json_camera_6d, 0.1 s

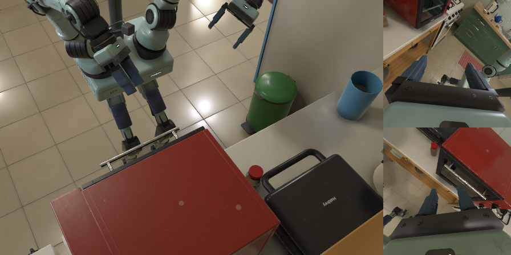R -155 -114 979, 50 78 36, -21 52 -83, 48. L 105 -304 1199, -64 77 8, -77 -64 2, 94. Camera 1072, 3 -58 -81
{"right": {"position": [-0.155, -0.114, 0.979], "rotation": [0.839, -0.342, -0.424, -0.207, 0.519, -0.829], "gripper": 0.048}, "left": {"position": [0.105, -0.304, 1.199], "rotation": [-0.065, 0.044, -0.997, -0.768, -0.640, 0.021], "gripper": 0.094}}

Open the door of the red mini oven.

{"right": {"position": [-0.155, -0.053, 0.984], "rotation": [0.816, -0.547, -0.187, 0.062, 0.404, -0.913], "gripper": 0.043}, "left": {"position": [0.105, -0.304, 1.199], "rotation": [-0.065, 0.044, -0.997, -0.768, -0.640, 0.021], "gripper": 0.094}}
